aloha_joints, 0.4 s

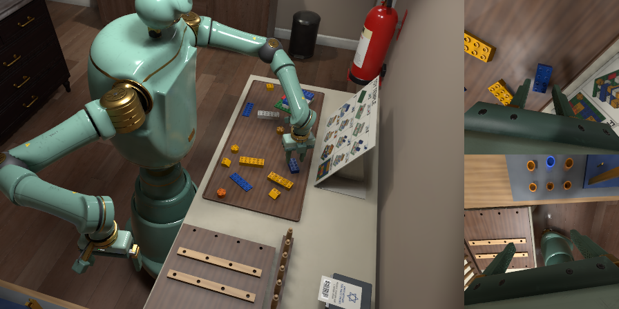R joints 106 131 -95 124 -134 118 -147, 158 -562 225, 0 0 -100, -99 -17 0, 110. L joints 86 15 -108 70 110 -80 16, 529 95 58, 0 2 -100, 90 44 1, 44. Torso joints 362. Base. Camera 546 -927 1091, -18 68 -72, 96 28 2
[1.495, 0.268, -1.886, 1.222, 1.913, -1.403, 0.275, 0.40, 1.854, 2.290, -1.664, 2.156, -2.338, 2.055, -2.567, 1.00, 0.362, 0.000, 0.000, 0.000]

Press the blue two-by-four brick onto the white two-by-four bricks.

[1.494, 0.274, -1.886, 1.226, 1.909, -1.399, 0.274, 0.40, 1.854, 2.290, -1.664, 2.156, -2.338, 2.055, -2.567, 1.00, 0.362, 0.000, 0.000, 0.000]
